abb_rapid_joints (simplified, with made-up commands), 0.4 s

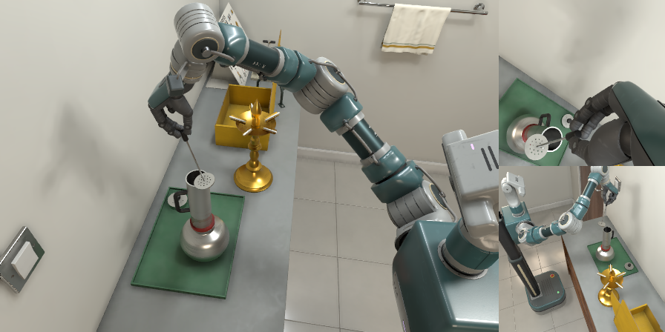R joints 128 36 -91 65 -89 106 -147, 576 -223 518, -25 -6 -97, 96 -14 -24, 4, tips 15 37 124, 24 56 125, 6 54 125, -10 43 57, -22 42 52. Torso joints 706. Base. Camera 410 342 992, 3 -71 -71, -100 -7 3
MoveAbsJ [127.9,35.6,-91.4,65.1,-89.0,105.9,-147.3], v10, fine, tool0;
g_MoveTo 3.6;
Set_thumb [15.2,36.8,124.0];
Set_index [23.6,56.5,125.2];
Set_middle [5.8,54.4,124.7];
Set_ring [-10.0,43.0,56.9];
Set_little [-22.2,42.0,51.7];
Set_torso [706.1];
Set_base [0.0,0.0,0.0];

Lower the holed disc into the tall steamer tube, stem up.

MoveAbsJ [127.0,34.0,-93.7,55.4,-90.9,105.1,-154.6], v150, fine, tool0;
g_MoveTo 0.0;
Set_thumb [16.1,45.2,121.4];
Set_index [22.6,51.5,123.1];
Set_middle [6.5,52.2,123.5];
Set_ring [-10.0,43.0,55.8];
Set_little [-21.4,41.7,51.1];
Set_base [-0.1,-0.2,0.0];
